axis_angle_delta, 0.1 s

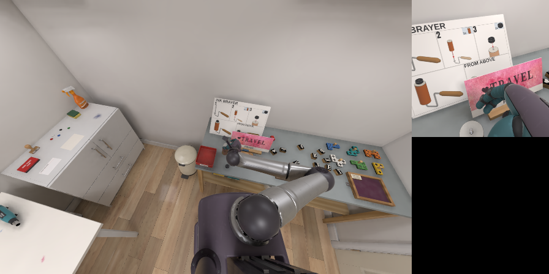R 514 -9 174, 50 35 -79, 57 -82 0, 62, tips 15 8 124, 23 85 126, 6 86 125, -10 40 66, -21 39 60. Camera 15 151 960, 58 -1 -81, -2 -100 0

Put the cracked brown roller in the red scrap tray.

position: 0.2 0.1 -0.7; rotation: -0.80 -0.59 0.06 0.2; gripper: 6.2; thumb: 0.0 0.0 0.0; index: 0.0 0.0 0.0; middle: 0.0 0.0 0.0; ring: 0.0 0.0 0.0; little: 0.0 0.0 -0.1
